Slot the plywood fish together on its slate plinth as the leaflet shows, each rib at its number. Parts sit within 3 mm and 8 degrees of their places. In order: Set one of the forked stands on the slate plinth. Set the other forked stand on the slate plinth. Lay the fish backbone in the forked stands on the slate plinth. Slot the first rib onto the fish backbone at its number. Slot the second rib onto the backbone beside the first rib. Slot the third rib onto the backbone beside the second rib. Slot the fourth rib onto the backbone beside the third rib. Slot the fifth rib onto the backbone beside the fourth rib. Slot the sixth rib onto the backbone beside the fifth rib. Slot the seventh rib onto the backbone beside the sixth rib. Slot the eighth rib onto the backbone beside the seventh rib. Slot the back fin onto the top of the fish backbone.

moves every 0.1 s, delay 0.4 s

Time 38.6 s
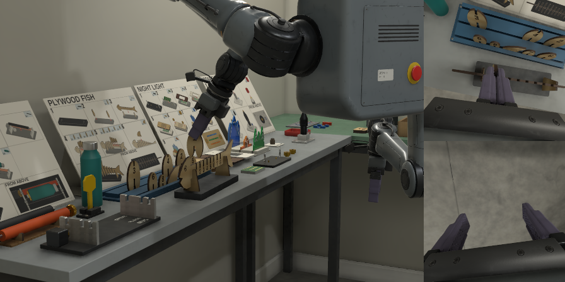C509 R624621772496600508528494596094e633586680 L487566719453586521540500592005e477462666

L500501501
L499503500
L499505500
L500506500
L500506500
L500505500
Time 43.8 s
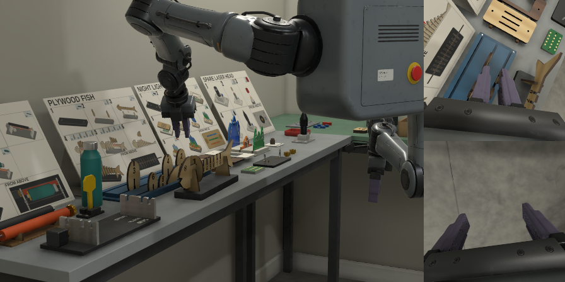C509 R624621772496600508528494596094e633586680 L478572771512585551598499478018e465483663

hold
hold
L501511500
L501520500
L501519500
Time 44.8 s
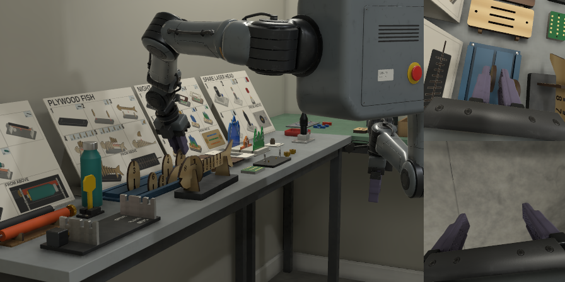C509 R624621772496600508528494596094e633586680 L477587779525584548589500454018e473497675

hold
hold
hold
hold
hold
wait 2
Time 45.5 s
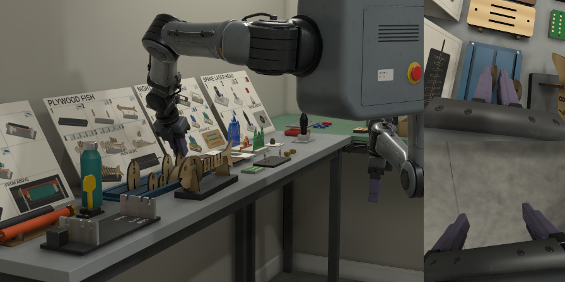C509 R624621772496600508528494596094e633586680 L477588779525584548589500454007e473498675

L500484500
L501466498500498500500
L502454490500490500500
L504453480499481500500
L506458472499475499500
L507468468500472499500
L507483466500470500500
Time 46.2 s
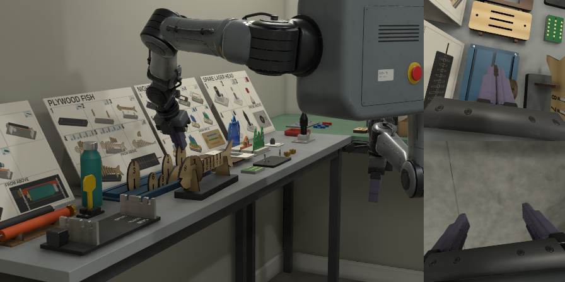C509 R624621772496600508528494596094e633586680 L477580779524584548589500455005e472493674

L507494466499469500500
L508500466499469500500
L507501465500469500500
L507502464500469500500
L507502464499469500500
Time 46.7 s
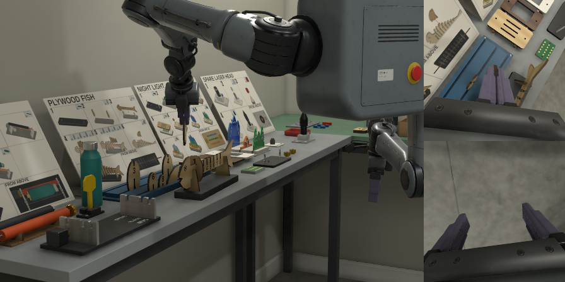C509 R624621772496600508528494596094e633586680 L480561764500584554600500501005e463477658

L508501464499469500500e519489519
L509501464499469500500e525482521
L508501463499469500500e534474522
L507502465499471500500e539470520
L505503474499478501500e530479515
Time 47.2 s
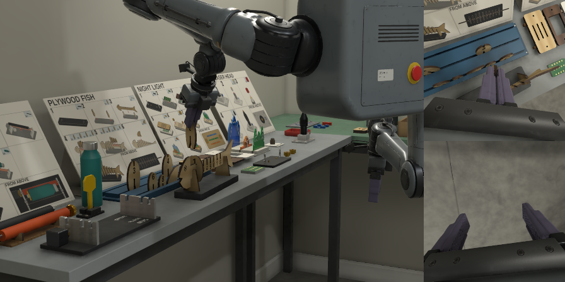C509 R624621772496600508528494596094e633586680 L484561745471584546583499555005e465473658

L503505484499487500500e518492510
L502510493499494500500e508501508
L501513498499498500500e503506507
L501510500e500505504
Le500502501
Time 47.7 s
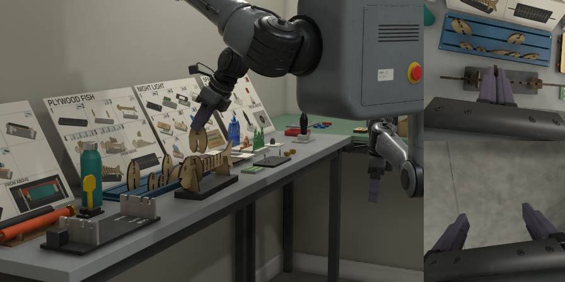C509 R624621772496600508528494596094e633586680 L489561727452584526545499589005e480461668

L500500500
hold
L500500500
L499502500
L499505500
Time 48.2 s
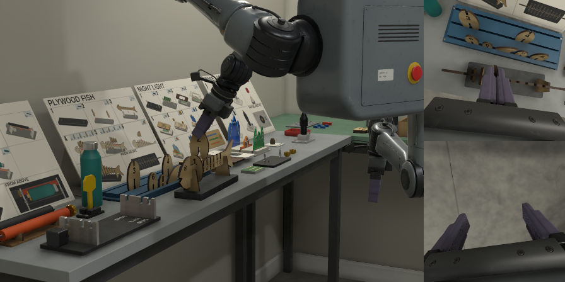C509 R624621772496600508528494596094e633586680 L489566725451584522540500592005e482462671

L499506499
L500505499
L500505500
L500506500
L500506500
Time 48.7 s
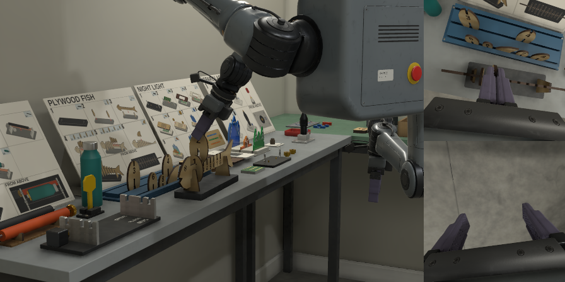C509 R624621772496600508528494596094e633586680 L489567725451584522540500592005e482463671

L500506500
L500506500
L500505500
L500505500
L500506500
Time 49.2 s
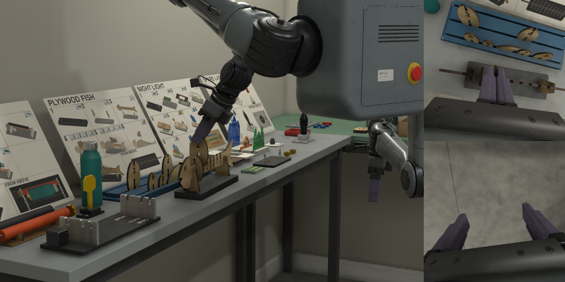C509 R624621772496600508528494596094e633586680 L489570725451584522540500592005e481465672

L500506500
L500505500
L500505500
L500506500
L500506500
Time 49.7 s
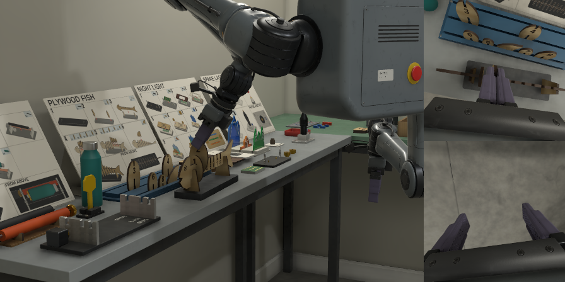C509 R624621772496600508528494596094e633586680 L489573725451584522540500592005e481467673

L500506500
L500506500
L500505500
L500505500
L500505500
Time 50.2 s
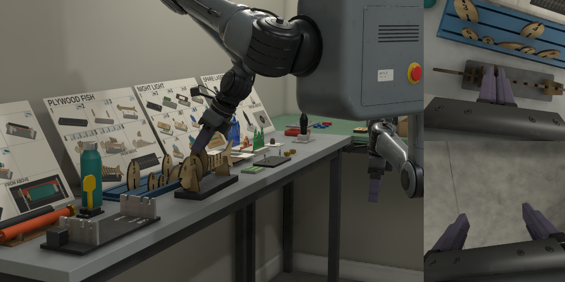C509 R624621772496600508528494596094e633586680 L489576725451584522540500592005e481469675

L500506500
L501506500
L501504500
hold
hold
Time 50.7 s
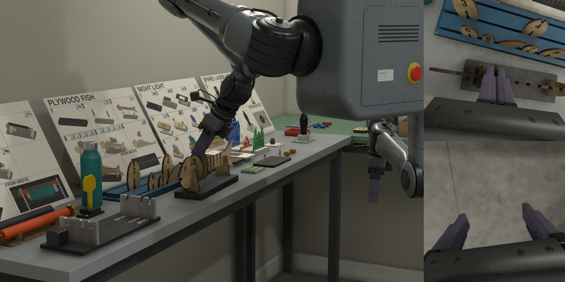C509 R624621772496600508528494596094e633586680 L489579725451584522540500592005e481471676

L500500500500500500510
hold
hold
hold
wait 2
L500495500
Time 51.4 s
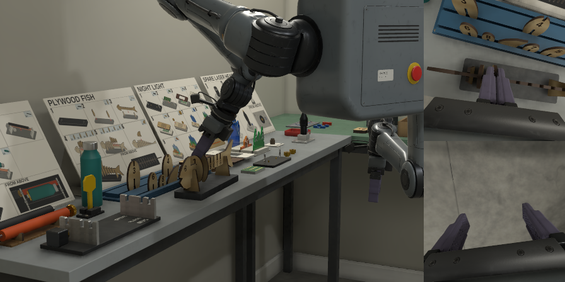C509 R624621772496600508528494596094e633586680 L489581725451584522540500592011e482473676

L500482500e501485494
L498471500500502500500
L493474500500508500500
L485483500499515500503
L477492500499522500500
L473498501499528499500e455507452
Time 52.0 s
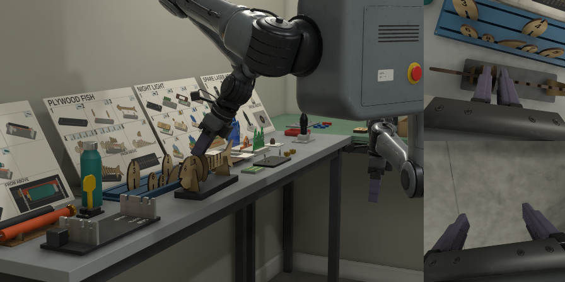C509 R624621772496600508528494596094e633586680 L489577725451584522540500592015e482470675

L472500500499531499500e446524440
L471500499499531500500e452529437
L472501499499531500500e462530438
L472501499499531499500e472527442
L472501498499531499500e481523450
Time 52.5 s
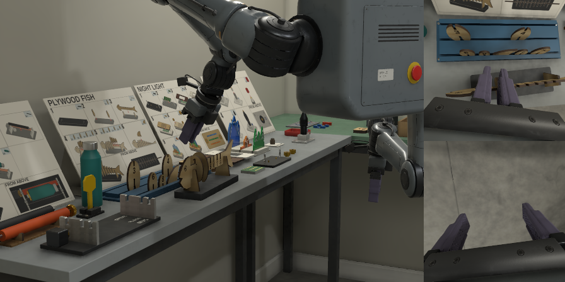C509 R624621772496600508528494596094e633586680 L480569725461585535567501574018e468465658

L473500498500531500500e487523459
L473500498500531500500
L472503497499531499500
L472509497499531499500
L474516496499529500500e498512505
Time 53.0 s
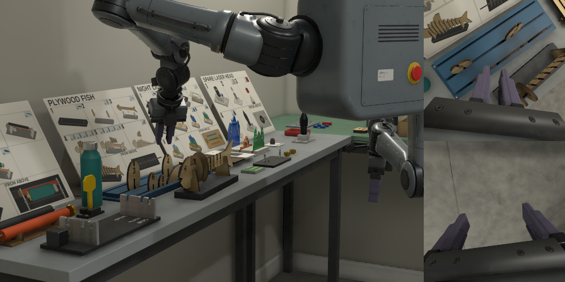C509 R624621772496600508528494596094e633586680 L465569724487586549597501525018e450479626

L480520497500523500500e498514509
L487520498500516500500
L494512498500508500500
hold
L499500500
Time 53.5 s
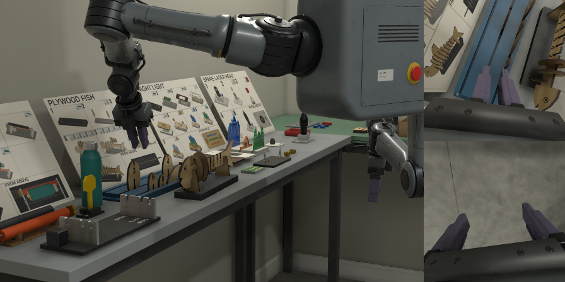C509 R624621772496600508528494596094e633586680 L450573722516587547595500468018e448486619

hold
hold
hold
L501511500
L501522500
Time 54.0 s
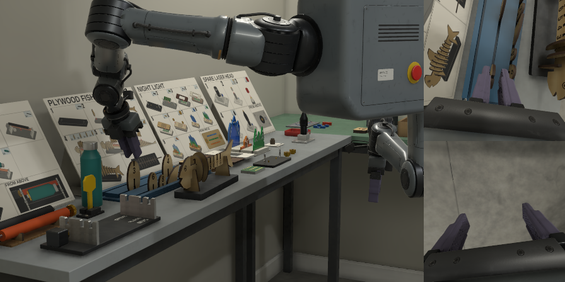C509 R624621772496600508528494596094e633586680 L446578721523587544589500454018e447489622

L501521500
L500513500
L499506500
hold
hold
